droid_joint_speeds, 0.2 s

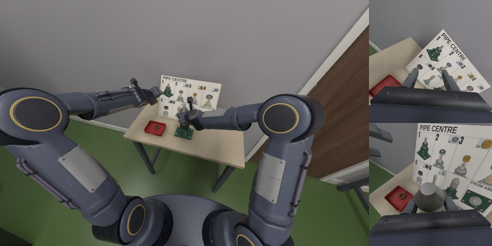R joints -28 42 3 102 52 -18 115, 578 82 178, 73 39 -56, 48 -88 0, 55. L joints 1 18 1 102 -72 9 -89, 623 244 260, 83 -5 -56, 29 -81 51, 60. Torso joints 480. Base. Head 7 48. Camera 51 11 692, 66 8 -75, 12 -99 0

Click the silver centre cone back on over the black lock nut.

[0.17, 0.11, 0.18, 0.04, -0.27, -0.15, 0.17, 0.59, 0.00, 0.00, 0.00, 0.00, 0.00, 0.00, 0.00, 0.45, 0.000, 0.000, 0.000, 0.00, 0.00, 0.00]
